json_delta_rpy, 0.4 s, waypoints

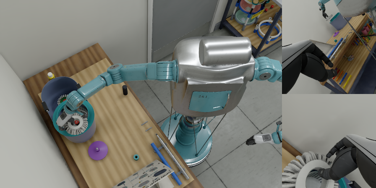R 204 -774 289, 0 0 -100, 54 -84 0, 24, tips 15 19 125, 16 71 126, 7 45 63. L 300 241 208, 1 -34 -94, -7 94 -34, 2, tips 15 -34 124, 16 -59 125, 6 -44 74. Base. Camera 782 -355 1775, -46 -1 -89, 2 100 -2

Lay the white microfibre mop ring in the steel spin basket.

{"right": {"position": {"x": -71.5, "y": -23.8, "z": -16.7}, "rotation": {"roll": -1.4, "pitch": -0.6, "yaw": 5.9}, "grip": 0.08, "thumb": {"thumb_x": 2.5, "thumb_y": 20.0, "thumb_z": -4.1}, "index": {"index_x": 1.5, "index_y": -18.0, "index_z": -4.7}, "middle": {"middle_x": 0.0, "middle_y": 0.5, "middle_z": -0.5}}, "left": {"position": {"x": 0.1, "y": 0.1, "z": 0.0}, "rotation": {"roll": 0.0, "pitch": -0.1, "yaw": 0.2}, "grip": 0.01, "thumb": {"thumb_x": 0.3, "thumb_y": -0.4, "thumb_z": -0.1}, "index": {"index_x": -0.2, "index_y": -0.4, "index_z": 0.0}, "middle": {"middle_x": 0.0, "middle_y": 0.1, "middle_z": -0.4}}, "base": {"forward": -0.8, "left": 0.1, "turn_left": 0.0}}
